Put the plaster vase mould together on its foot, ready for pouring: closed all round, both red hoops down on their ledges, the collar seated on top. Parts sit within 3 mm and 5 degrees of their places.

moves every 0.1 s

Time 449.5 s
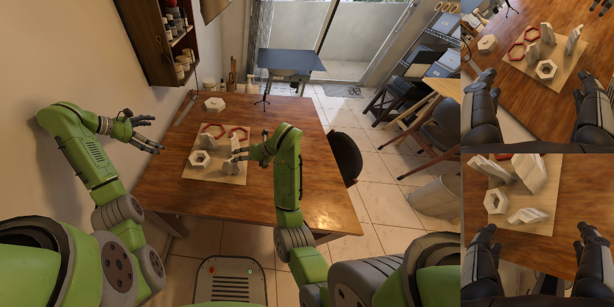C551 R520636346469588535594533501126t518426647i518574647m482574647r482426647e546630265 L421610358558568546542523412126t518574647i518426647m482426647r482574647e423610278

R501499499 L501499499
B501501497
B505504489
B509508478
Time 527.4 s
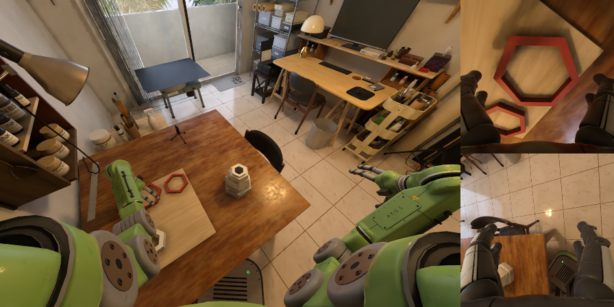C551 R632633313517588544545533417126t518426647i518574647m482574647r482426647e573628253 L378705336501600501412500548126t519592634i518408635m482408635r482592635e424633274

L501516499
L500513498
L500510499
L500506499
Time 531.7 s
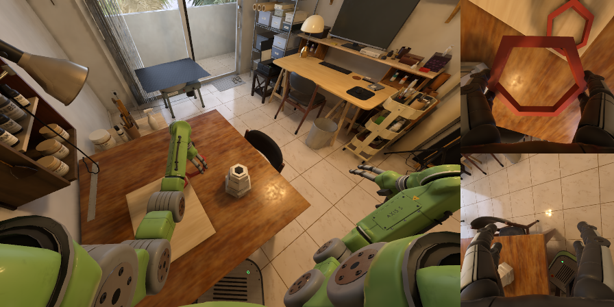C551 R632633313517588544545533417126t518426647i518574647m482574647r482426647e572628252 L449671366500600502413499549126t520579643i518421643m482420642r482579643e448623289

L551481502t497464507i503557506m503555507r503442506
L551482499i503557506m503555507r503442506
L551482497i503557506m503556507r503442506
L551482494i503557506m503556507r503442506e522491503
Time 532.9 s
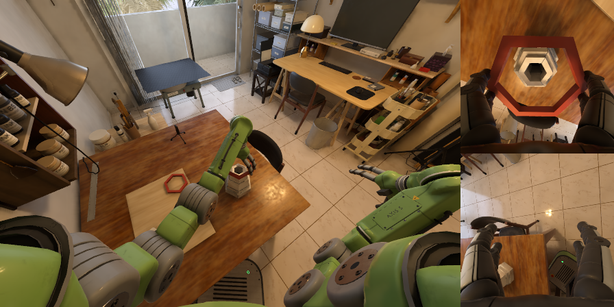C551 R631633313517588544545533417126t518426647i518574647m482574647r482426647e572628253 L509661356500600501413500549126t519579643i518421643m482420642r482579643e474613288

L504520498t497464507i503556506m503555507r503442506
L499512499i503557506m503555507r503442506
Li503557506m503555507r503442506
Li503557506m503555507r503442506
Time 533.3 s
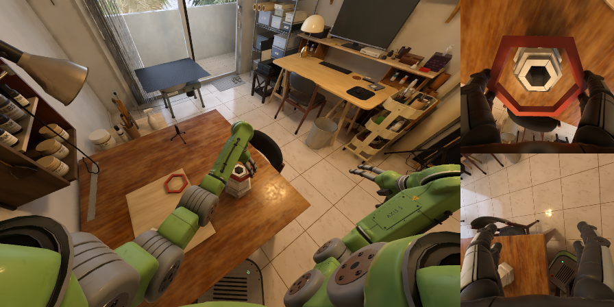C551 R631633313517588544545533417126t518426647i518574647m482574647r482426647e572628252 L510665356501600501413500549126t520578643i518421643m482420642r482579643e475616287

Li503557506m503555507r503442506
Lt496467507i503553507m503551508r503446507
L499504499t496470507i504549508m503547508r504450508
L498510499t496471507i504547508m504545508r504451508
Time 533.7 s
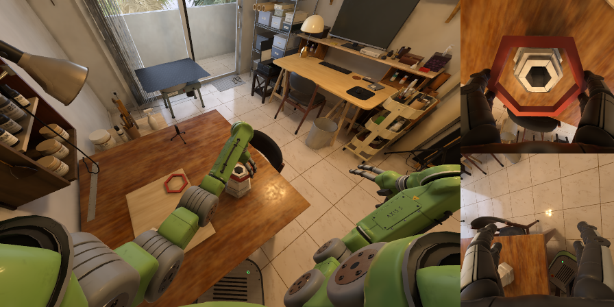C551 R631633313517588544545533417126t518426647i518574647m482574647r482426647e572628252 L510667356501600501413500549126t519579643i518421643m482420642r482579643e474616288

L497517499t496472507i504546508m504544508r504453508
L498522499i504545508m504543508r504454508
L498526498501500500500t496473507i504544508m504543508r504454508
L499526498t496471507i504546508m504544508r504452508e499504497
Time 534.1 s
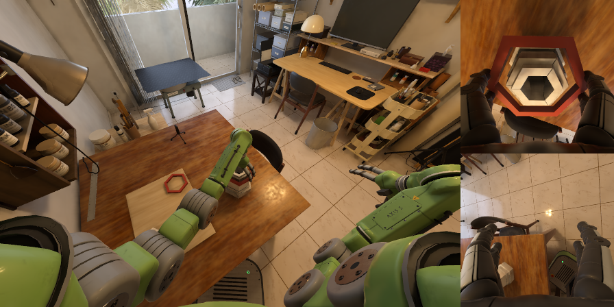C551 R631633313517588544545533417126t518426647i518574647m482574647r482426647e572628252 L510675356501600502413500549126t519579643i518421643m482420642r482579643e474620287

L499525498t496465507i504555506m504554507r504443506
L499523499t496464507i504557506m504555507r504442506
L499520499i504557506m504555507r504442506
L499515499i504557506m504555507r504442506
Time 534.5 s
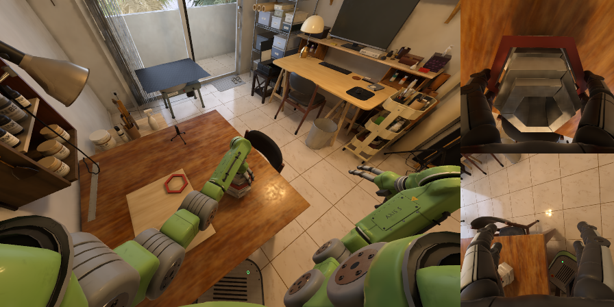C551 R631634313517588544545533417126t518426647i518574647m482574647r482426647e572628252 L510687356501600502413500549126t519578643i518421643m482420642r482579643e474622286

L499513499i504557506m504555507r504442506
L499512499i504557506m504555507r504442506
L499507499t496466507i504554507m504552508r504445507
Lt496469507i504550507m504548508r504448507
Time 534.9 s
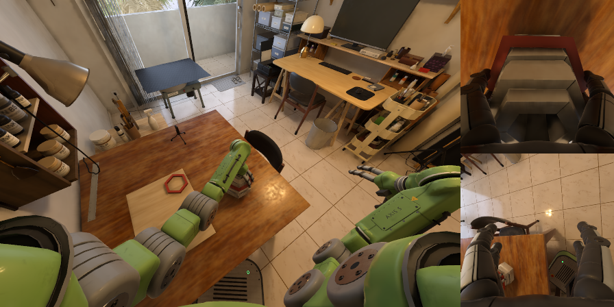C551 R631634313517588544545533417126t518426647i518574647m482574647r482426647e572628252 L510691356501600502413500549126t519579643i518421643m482420642r482579643e474623286

Lt496470507i504548508m504546508r504450508
Lt496471507i504546508m504545508r504452508
L499499499t496472507i504545508m504544508r504453508
Li504546508m504544508r504453508
L499500499i504545508m504543508r504453508
Li504545508m504543508r504453508
Li504545508m504543508r504453508
L499499499i504545508m504543508r504453508
Li504545508m504543508r504452508
Lt495471507i504545508m504543508r504452508
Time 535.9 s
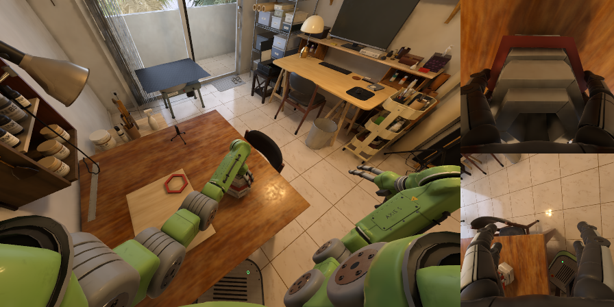C551 R631634313517588544545533417126t518426647i518574647m482574647r482426647e572628252 L510691356501600502413500549126t519579643i518421643m482420642r482580642e474623286

Li504545508m504543508r504452508
Lt497483506i503527508m503526508r503472508
Lt500497501i500504502m500504502r500495502
Lt500501500i500499500m500499500r500501500
Lt500501499i500499499m500499499r500501499
Lt500501499i500499499m500499499r500501499
Lt500501498i500498498m500498498r500501498
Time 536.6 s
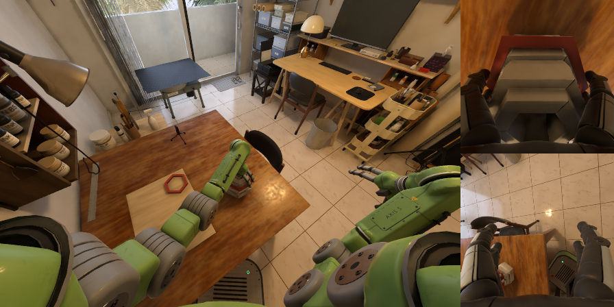C551 R631634313517588544545533417126t518426647i518574647m482574647r482426647e572628252 L510691356501600502413500549126t519582641i518418641m482417641r482582641e474623286

Lt499509493i500492494m500491494r500508494
Lt499511493i500492495r500508495
Lt499507496i500495497m500494496r500505497
Lt500501500m500499500
L499498499m500501501
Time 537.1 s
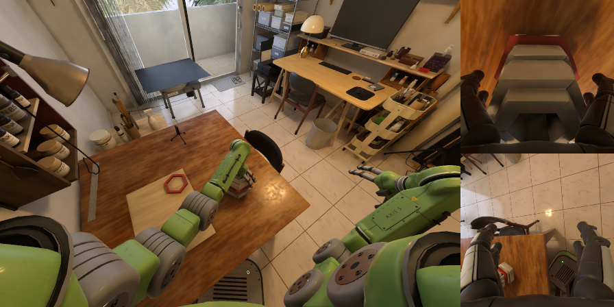C551 R631634313517588544545533417126t518426647i518574647m482574647r482426647e572628252 L510691356501600502413500549126t519591635i518411637m482409635r482589636e474623286

L499494498
L499491498t500499501
L499489498
L499489499r500501500
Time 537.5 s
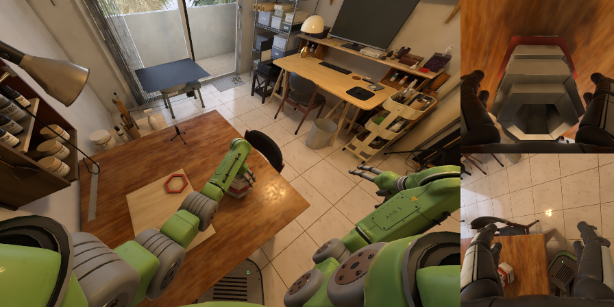C551 R631634313517588544545533417126t518426647i518574647m482574647r482426647e572628252 L510688356501600502413500549126t519590636i518411637m482410636r482589636e473623286

L499493499
hold
hold
L499493499
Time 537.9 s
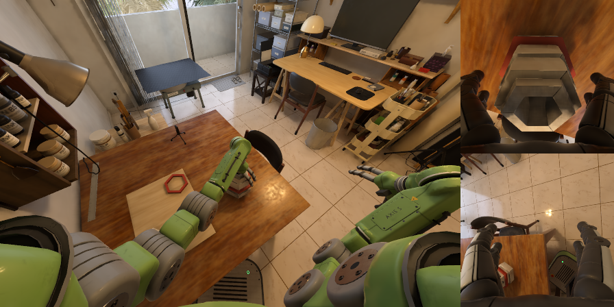C551 R631634313517588544545533417126t518426647i518574647m482574647r482426647e572628252 L510686356501600502413500549126t519589637i518411637m482410636r482590636e473622286

L499485499
L499474499
L499467499
L499463499
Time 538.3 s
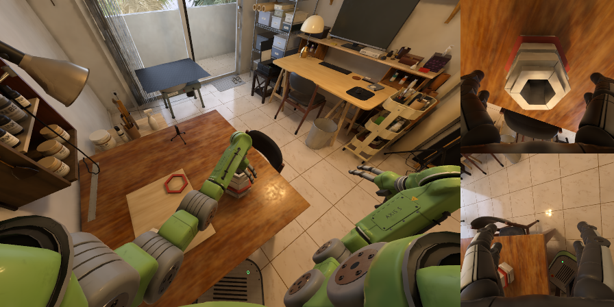C551 R631634313517588544545533417126t518426647i518574647m482574647r482426647e572628252 L510677356501600503413500549126t519589637i518411637m482410636r482590636e473620286

L498465499499500500500
L498473499
L499481500
L499490500
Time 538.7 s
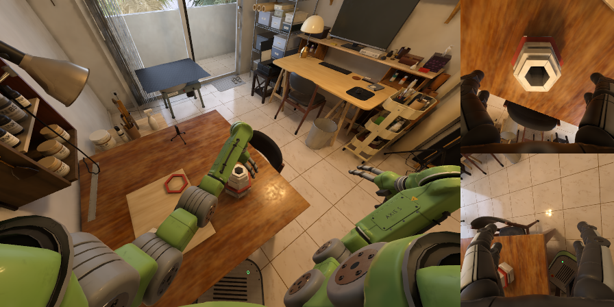C551 R631634313517588544545533417126t518426647i518574647m482574647r482426647e572628252 L510665356501600502413500549126t519589637i518411637m482410636r482590636e474615287

L499496499
hold
hold
L499493499t500497502i500501501m500503502r500497502
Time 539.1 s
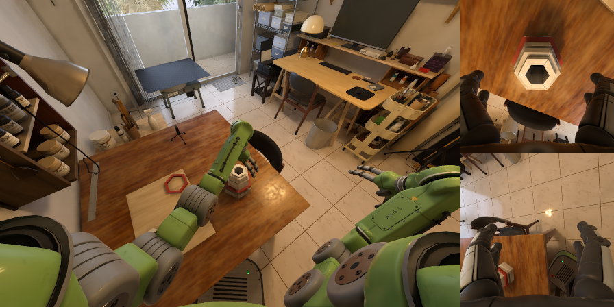C551 R631634313517588544545533417126t518426647i518574647m482574647r482426647e572628252 L510664356501600502413500549126t519589637i518411637m482410636r482590636e474614287

L497485500t500492506i500507505m500508506r500492506
L490477502t500499500i500503502m500503502r500497502
L481474505t500492504i500514506m500514506r500486506
L467485509t500499501i500501501m500503502r500497502
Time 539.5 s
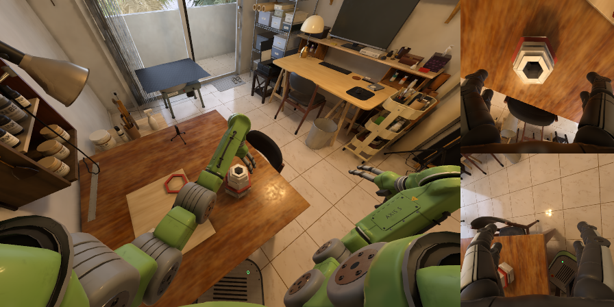C551 R631634313517588544545533417126t518426647i518574647m482574647r482426647e572628252 L506655358501600502413500549126t519584640i518417640m482417641r482583641e472610288

L455500513t500498502i500501502m500502502r500498502
L451512514t500499502i500498501m500499501r500501501
L451518512t500496502i500503502m500502501r500498501
L451521508501499500500t500489504i500517506m500517506r500483506
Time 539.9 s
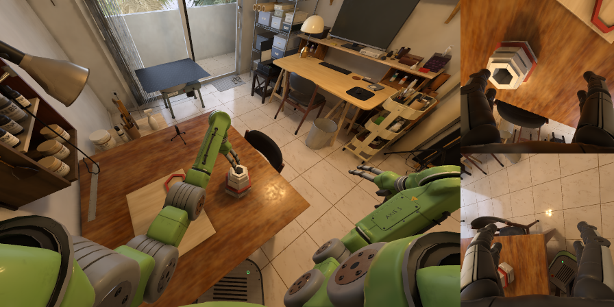C551 R631634313517588544545533417126t518426647i518574647m482574647r482426647e572628252 L486659363501600501413501549126t519581643i518418642m482420643r482580643e464613290

Re500499501 L450521506t500476507i500537509m500538509r500462509e479518498
L450520503501500500500t500498501i500505502m500504502r500496502
L450520502t500509497i500487496m500486495r500514495
L450520500501500500500r500522494
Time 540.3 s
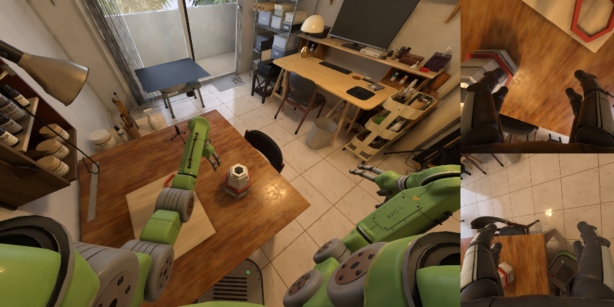C551 R631634313517588544545533417126t518426647i518574647m482574647r482426647e572627252 L465668366502600502413501549125t519573646i518432648m482433648r482567648e455619289

L450521498i500489496m500488496r500512496
L450521496
L450520494501499500500
L451520491
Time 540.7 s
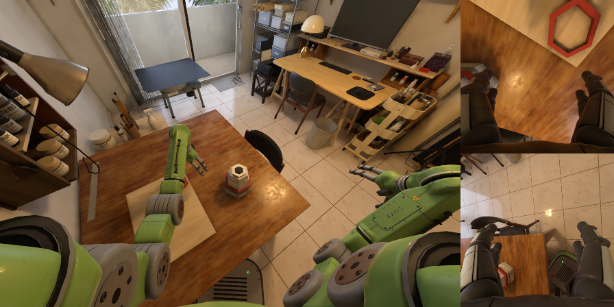C551 R632634313517588544545533417126t518426647i518574647m482574647r482426647e572627252 L444677365503600503412501548126t519579643i518421644m482421644r482579644e447624286

L451521489
L452522487501500501500
L454522486
L464524487
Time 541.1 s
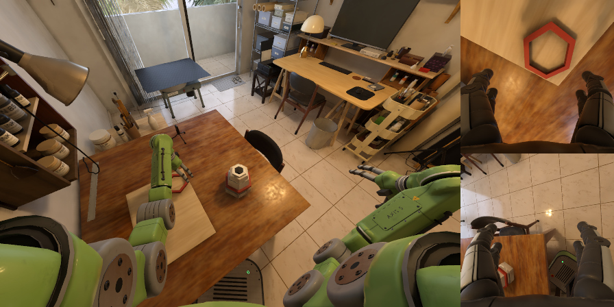C551 R632633313517588544545533417126t518426647i518574647m482574647r482426647e572627252 L423687360503600503412501548126t519579643i518421644m482421644r482579644e439628282

L474526490501500500500
L486523494
L495517498
L499508499
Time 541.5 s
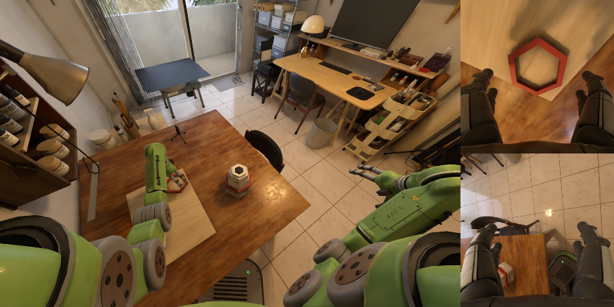C551 R632633313517588544545533417126t518426647i518574647m482574647r482426647e572627252 L416697357503600504412501548126t519579643i518421644m482421644r482579644e437630281

hold
hold
hold
hold
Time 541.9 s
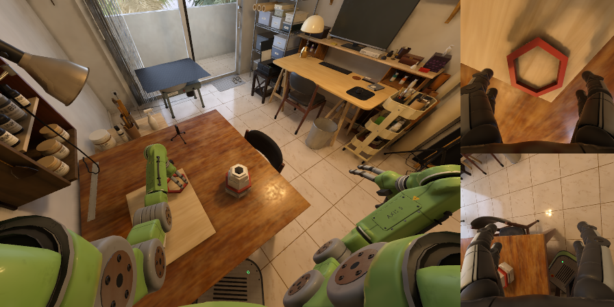C551 R632633313517588544545533417126t518426647i518574647m482574647r482426647e572627252 L416697357503600504412500548126t519579643i518421644m482421644r482579644e437630281

hold
L500499500
hold
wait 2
L500504499
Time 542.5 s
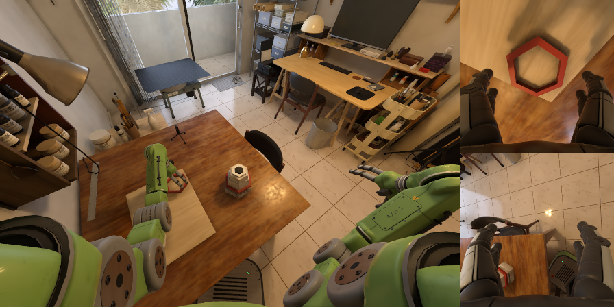C551 R632633313517588544545533417126t518426647i518574647m482574647r482426647e572627252 L416697357503600504412500548126t519579643i518421644m482421644r482579644e437630281

L500510499
L500515499
L500518498
L500517499501500501500
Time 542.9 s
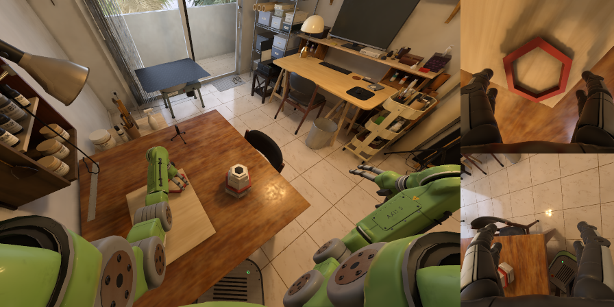C551 R632633313517588544545533417126t518426647i518574647m482574647r482426647e572627252 L416703357503600504412501548126t519579643i518421644m482421644r482579644e437631281

L500515499
L500513498
L500510499
L500505499
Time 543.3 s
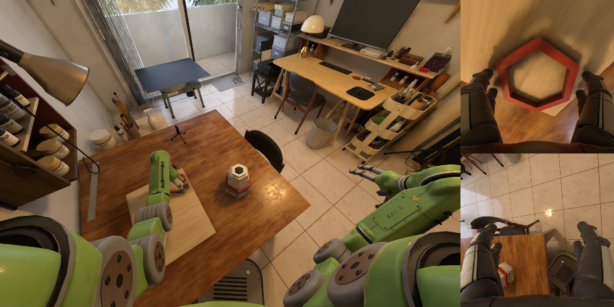C551 R632633313517588544545533417126t518426647i518574647m482574647r482426647e572627252 L416709357502600504412500548126t519579643i518421644m482421644r482579644e437632282

hold
hold
Lt500496502i500502501m500505502r500495502
Lt500490503i500508502m500510502r500490502
Lt500487503i500511503m500513502r500487502
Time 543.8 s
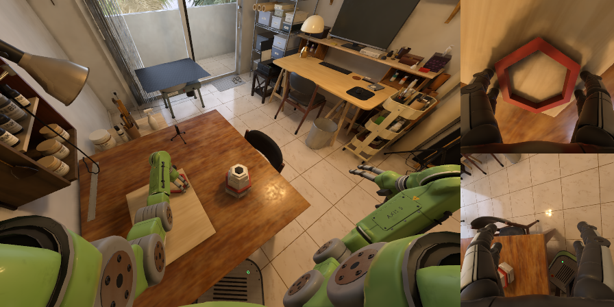C551 R632633313517588544545533417126t518426647i518574647m482574647r482426647e572627252 L416710357502600505412499548126t519575645i518424645m482425646r482574646e437632282

Lt500491501i500509502m500507501r500493501
Li500507501m500501500r500499500
Lt500509498i500503501m500504501r500497501
Lt500495503i500524505m500527504r500475504
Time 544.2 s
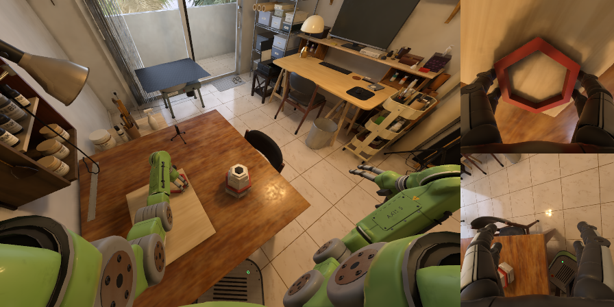C551 R632633313517588544545533417126t518426647i518574647m482574647r482426647e572627252 L416710357502600505412500548124t519570646i518430646m482430646r482569646e437632282

Lt500477506i500547503m500548502r500452502
L499500499t500463505i500563496m500563495r500436495
Lt500465504r500435495
L499500499
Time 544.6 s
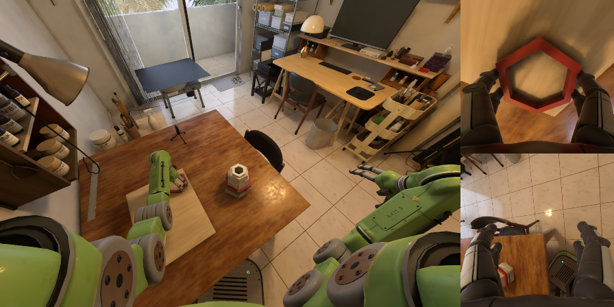C551 R632634313517588544545533417126t518426647i518574647m482574647r482426647e572627252 L416709357502600504412500548118t519569647i518434647m482434647r482568646e437632282

L499495499
L499488499
L500479499
L500474499
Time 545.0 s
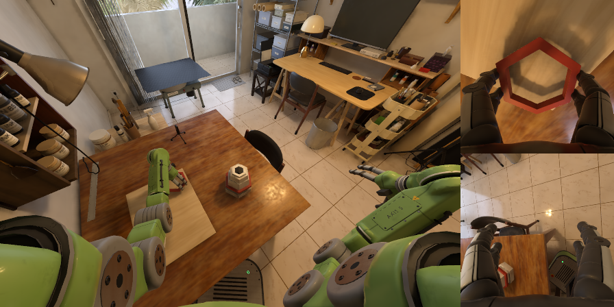C551 R632633313517588544545533417126t518426647i518574647m482574647r482426647e572627252 L416703357502600505412499548118t519569647i518435647m482434647r482568646e437632280

L500477499
L500483499
L500491499
hold
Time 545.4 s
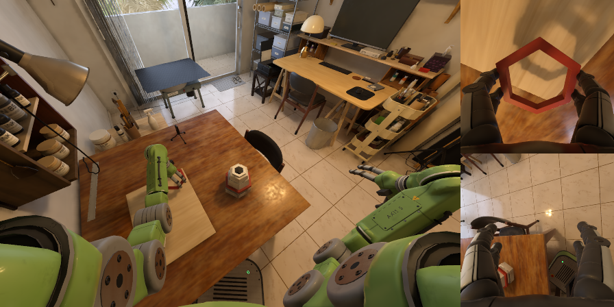C551 R632633313517588544545533417126t518426647i518574647m482574647r482426647e572627252 L416697357502600505412499548118t519569647i518435647m482434647r482568646e437631280

hold
hold
L500492500
L502485500
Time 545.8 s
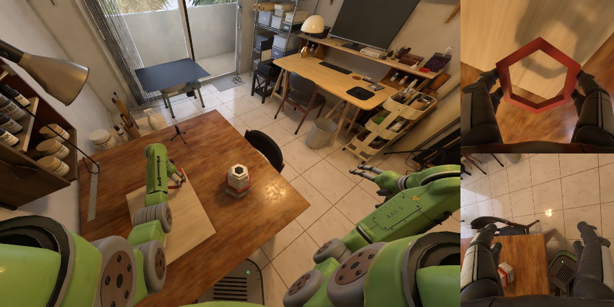C551 R632633313517588544545533417126t518426647i518574647m482574647r482426647e572627252 L416695357502600505412499548118t519569647i518435647m482434647r482568646e437630280

L510478502500502500500
L520473506499503500500
L532473510499505500500
L543477512500507500500
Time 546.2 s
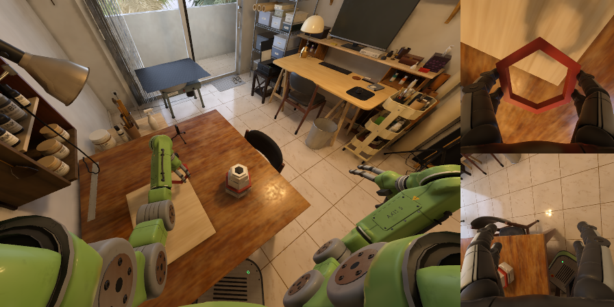C551 R632633313517588544545533417126t518426647i518574647m482574647r482426647e572627252 L427685361502600504415499553118t519569647i518435647m482434647r482568646e440628282

L548479512500508500500
L549479510499508499500
L548478507499508499500
L548478505500508500500
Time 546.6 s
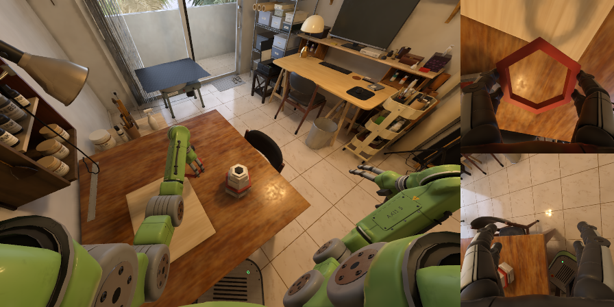C551 R632634313517588544545533417126t518426647i518574647m482574647r482426647e572627252 L448676365502600504422499563118t519569647i518435647m482434647r482568646e447624286

L548479503500508500500
L549479501500508499500
L549479499500508499500
L549479496499508500500
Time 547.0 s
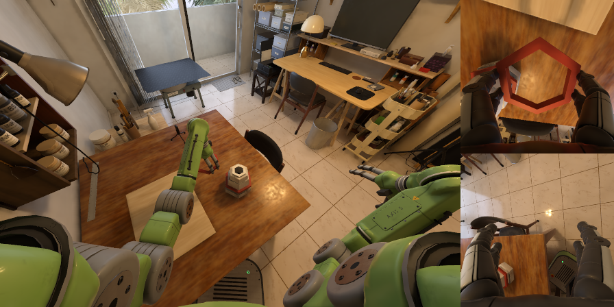C551 R631634313517588544545533417126t518426647i518574647m482574647r482426647e572627252 L470667366502600503430499572118t519569647i518435647m482434647r482568646e456619288

L548479494499508500500
L548479492500508499500
L547479490500507500500
L547480488499507500500
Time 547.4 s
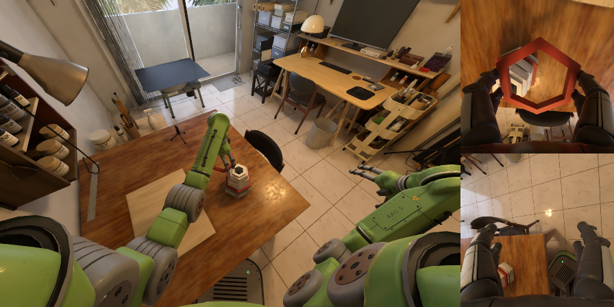C551 R631634313517588544545533417126t518426647i518574647m482574647r482426647e572627252 L491658362502600503439499579118t519569648i518435647m482434647r482568646e465614289

L547485485499508500500
L546492484500508499500
L535509486500506499500
L521522491
